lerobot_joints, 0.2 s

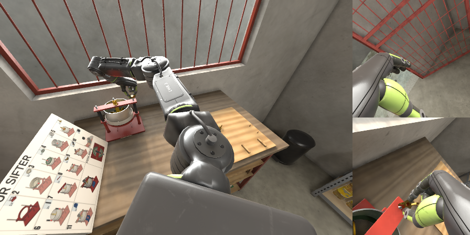R joints 103 57 -113 54 69 -104 118, 468 -614 239, -2 -2 -100, -57 -82 2, 4, tips 15 35 124, 16 61 126, 7 45 62, -10 43 56, -22 42 51. L joints 83 77 -38 125 83 -106 51, 375 343 415, 1 0 -100, -98 -17 -1, 96, tips 15 12 123, 21 -106 124, 4 -106 125, -13 -107 122, -28 -104 102. Torso joints 464. Base. Head -73 42. Camera 47 -81 639, 21 -71 -67, -96 -28 0
{"right_j1.pos": 102.9, "right_j2.pos": 56.7, "right_j3.pos": -112.8, "right_j4.pos": 54.4, "right_j5.pos": 69.5, "right_j6.pos": -103.8, "right_j7.pos": 117.9, "right_grip.pos": 4, "right_thumb_x.pos": 15.1, "right_thumb_y.pos": 34.6, "right_thumb_z.pos": 124.2, "right_index_x.pos": 15.8, "right_index_y.pos": 61.5, "right_index_z.pos": 125.5, "right_middle_x.pos": 6.6, "right_middle_y.pos": 45.3, "right_middle_z.pos": 62.5, "right_ring_x.pos": -9.9, "right_ring_y.pos": 43.4, "right_ring_z.pos": 55.7, "right_little_x.pos": -21.9, "right_little_y.pos": 42.0, "right_little_z.pos": 50.9, "left_j1.pos": 83.4, "left_j2.pos": 76.6, "left_j3.pos": -38.3, "left_j4.pos": 125.1, "left_j5.pos": 82.8, "left_j6.pos": -106.4, "left_j7.pos": 50.9, "left_grip.pos": 100, "left_thumb_x.pos": 15.0, "left_thumb_y.pos": 12.0, "left_thumb_z.pos": 123.1, "left_index_x.pos": 21.1, "left_index_y.pos": -105.7, "left_index_z.pos": 124.2, "left_middle_x.pos": 4.0, "left_middle_y.pos": -106.2, "left_middle_z.pos": 125.3, "left_ring_x.pos": -12.5, "left_ring_y.pos": -106.9, "left_ring_z.pos": 121.5, "left_little_x.pos": -28.1, "left_little_y.pos": -104.4, "left_little_z.pos": 102.2, "t1.pos": 463.6, "forward.pos": 0.0, "left.pos": 0.0, "turn_left.pos": 0.0, "pan.pos": -73.5, "tilt.pos": 42.0}

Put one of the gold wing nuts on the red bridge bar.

{"right_j1.pos": 102.6, "right_j2.pos": 56.8, "right_j3.pos": -112.7, "right_j4.pos": 54.4, "right_j5.pos": 69.4, "right_j6.pos": -103.5, "right_j7.pos": 117.9, "right_grip.pos": 0, "right_thumb_x.pos": 15.8, "right_thumb_y.pos": 44.8, "right_thumb_z.pos": 120.3, "right_index_x.pos": 17.1, "right_index_y.pos": 50.7, "right_index_z.pos": 121.4, "right_middle_x.pos": 6.6, "right_middle_y.pos": 44.8, "right_middle_z.pos": 63.2, "right_ring_x.pos": -10.0, "right_ring_y.pos": 43.7, "right_ring_z.pos": 55.5, "right_little_x.pos": -21.5, "right_little_y.pos": 42.0, "right_little_z.pos": 50.9, "left_j1.pos": 83.4, "left_j2.pos": 76.6, "left_j3.pos": -38.3, "left_j4.pos": 125.1, "left_j5.pos": 82.8, "left_j6.pos": -106.4, "left_j7.pos": 50.9, "left_grip.pos": 100, "left_thumb_x.pos": 15.0, "left_thumb_y.pos": 11.9, "left_thumb_z.pos": 123.1, "left_index_x.pos": 21.1, "left_index_y.pos": -105.6, "left_index_z.pos": 124.2, "left_middle_x.pos": 4.0, "left_middle_y.pos": -106.2, "left_middle_z.pos": 125.3, "left_ring_x.pos": -12.6, "left_ring_y.pos": -106.9, "left_ring_z.pos": 121.5, "left_little_x.pos": -28.2, "left_little_y.pos": -104.3, "left_little_z.pos": 102.2, "t1.pos": 463.6, "forward.pos": 0.0, "left.pos": -0.1, "turn_left.pos": 0.0, "pan.pos": -73.4, "tilt.pos": 42.0}
